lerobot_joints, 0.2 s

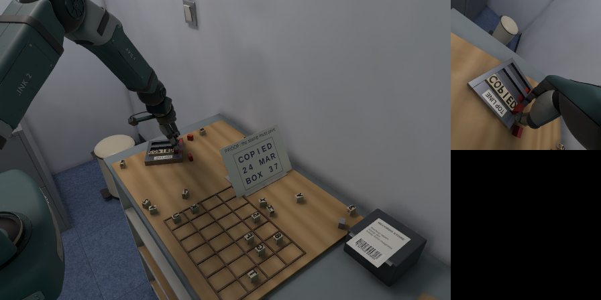R joints -37 53 92 8 -30, 539 354 57, 9 -31 -95, 46 85 -24, 8, tips 15 30 125, 15 62 125, 7 44 72. Torso joints 717. Base. Camera 207 -482 655, 43 69 -58, 82 -57 -6
{"j1.pos": -36.8, "j2.pos": 52.9, "j3.pos": 92.5, "j4.pos": 8.4, "j5.pos": -30.4, "grip.pos": 8, "thumb_x.pos": 14.9, "thumb_y.pos": 30.2, "thumb_z.pos": 124.8, "index_x.pos": 15.2, "index_y.pos": 62.5, "index_z.pos": 125.4, "middle_x.pos": 6.8, "middle_y.pos": 43.6, "middle_z.pos": 71.8, "t1.pos": 716.5, "forward.pos": 0.0, "left.pos": 0.0, "turn_left.pos": 0.0}

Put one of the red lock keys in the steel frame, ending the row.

{"j1.pos": -36.9, "j2.pos": 52.2, "j3.pos": 95.8, "j4.pos": 2.5, "j5.pos": -30.1, "grip.pos": 4, "thumb_x.pos": 15.0, "thumb_y.pos": 32.7, "thumb_z.pos": 124.3, "index_x.pos": 15.1, "index_y.pos": 60.7, "index_z.pos": 125.1, "middle_x.pos": 6.7, "middle_y.pos": 43.6, "middle_z.pos": 72.3, "t1.pos": 716.5, "forward.pos": 0.0, "left.pos": 0.0, "turn_left.pos": 0.0}
